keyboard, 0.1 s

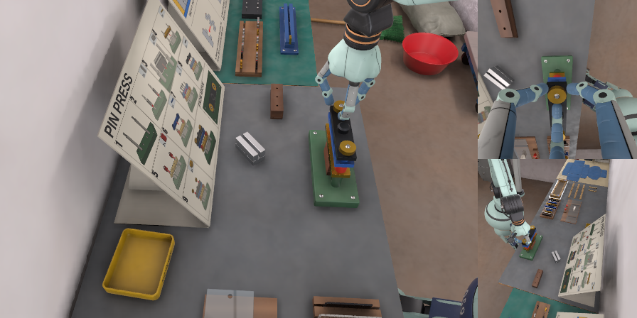R 210 544 582, 0 100 0, 82 0 -57, 35, tips 0 -25 146, 22 13 146, -23 12 147. Base. Camera 689, 0 78 63, 100 0 0

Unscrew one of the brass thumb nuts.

> e1 x8
